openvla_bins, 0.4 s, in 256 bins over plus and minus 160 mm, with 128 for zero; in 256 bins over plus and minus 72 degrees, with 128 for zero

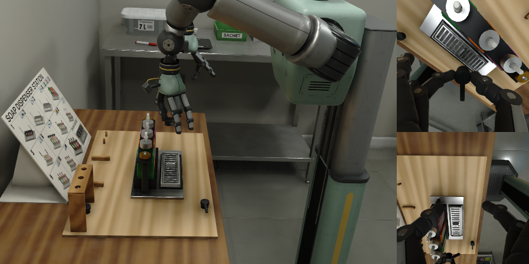R -54 -196 1566, -6 90 43, 99 -1 16, 59, tips 0 -39 145, 23 102 129, 0 37 147, -23 103 129. L -90 -41 1367, -5 90 43, -65 -36 67, 19, tips 0 19 144, 23 -78 145, 0 -18 146, -23 -78 145. Base. Camera 764, 6 -90 -43

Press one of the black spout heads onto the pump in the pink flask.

128 128 128 128 128 128 120 128 128 128 128 128 128 128 128 128 128 128 128 85 91 162 124 177 152 9 128 128 128 128 128 128 128 128 128 128 128 128 128 128 128
